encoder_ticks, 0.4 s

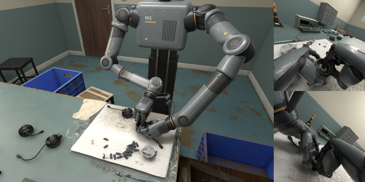R joints 21 22 -78 97 -31 -89 103, 459 -7 39, 33 -10 -94, 90 -28 34, 0, tips 23 44 80, 24 48 124, 6 44 75, -13 40 67. L joints 71 42 -115 77 -144 -25 -71, 470 10 24, -40 -69 -60, -90 44 9, 39, tips 17 -10 124, 27 -86 125, 6 -45 63, -14 -43 56. Torso joints 712. Camera 1024 155 645, -78 -26 -56, -30 95 -1
2288,2303,1161,3150,1691,1033,3220,0,23,44,80,24,48,124,6,44,75,-13,40,67,2856,2531,740,2925,406,1766,1242,39,17,-10,124,27,-86,125,6,-45,63,-14,-43,56,712

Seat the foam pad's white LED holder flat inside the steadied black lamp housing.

2287,2300,1160,3137,1688,1040,3227,0,23,44,80,24,47,124,6,44,76,-13,40,67,2855,2530,740,2923,405,1765,1242,24,17,-17,124,26,-80,125,6,-45,63,-13,-43,56,712
